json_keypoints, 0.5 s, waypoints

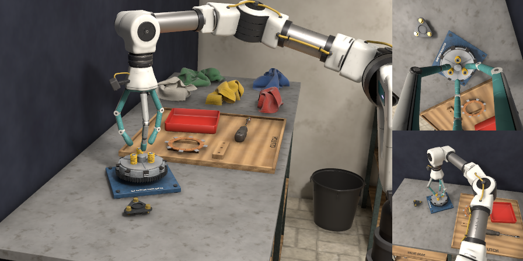R 663 7 111, 0 0 -100, 47 -88 0, 44, tips 0 -27 199, 25 15 200, -26 15 200. Base. Camera 274 1241 609, 18 -92 -34, -98 -20 2
{"arm": {"points": [662.9, 6.7, 231.3, 647.7, 35.2, 111.3, 677.7, -21.8, 111.2], "thumb": [0.0, -26.9, 199.3], "index": [24.8, 14.9, 199.9], "middle": [-26.1, 14.7, 199.5]}, "base": [0.0, 0.0, 0.000]}

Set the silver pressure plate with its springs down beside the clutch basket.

{"arm": {"points": [662.9, 5.5, 218.5, 650.1, 29.8, 98.6, 675.5, -18.6, 98.5], "thumb": [0.0, -24.1, 199.3], "index": [19.2, 10.9, 198.8], "middle": [-20.3, 11.7, 199.0]}, "base": [0.0, -0.1, 0.000]}
